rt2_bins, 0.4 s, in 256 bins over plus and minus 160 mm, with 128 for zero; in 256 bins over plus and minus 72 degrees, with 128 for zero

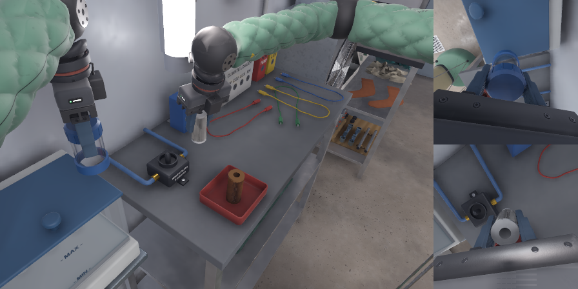R 718 18 137, 23 -8 -97, -29 -96 1, 36. L 755 280 231, -1 0 -100, 89 -46 -1, 55. Base. Camera 355 485 562, 42 -65 -64, -81 -58 6

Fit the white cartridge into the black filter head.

0 156 175 127 128 128 128 192 128 128 128 128 128 128 152 128 128 128
